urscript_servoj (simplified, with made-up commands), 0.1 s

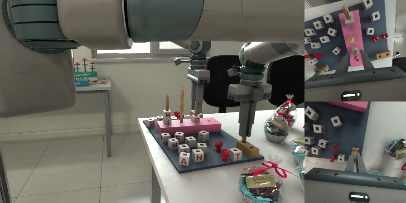R joints 91 35 -104 93 -90 76 -15, 644 -194 858, 0 1 -100, 96 -28 0, 9. L joints 100 15 -114 90 100 -69 49, 628 33 887, 0 0 -100, 37 93 0, 41. Torso joints 687. Base. Camera 20 -628 1151, 49 83 -26, 86 -51 0
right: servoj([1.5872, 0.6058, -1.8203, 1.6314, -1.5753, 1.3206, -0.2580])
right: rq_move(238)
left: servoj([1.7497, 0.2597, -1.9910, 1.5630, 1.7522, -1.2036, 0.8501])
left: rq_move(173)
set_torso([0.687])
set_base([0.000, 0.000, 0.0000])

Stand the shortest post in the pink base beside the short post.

right: servoj([1.5890, 0.6053, -1.8192, 1.6293, -1.5694, 1.3243, -0.2612])
right: rq_move(255)
left: servoj([1.8282, 0.2554, -1.9305, 1.5648, 1.8259, -1.2881, 0.7050])
set_base([0.000, 0.000, 0.0001])
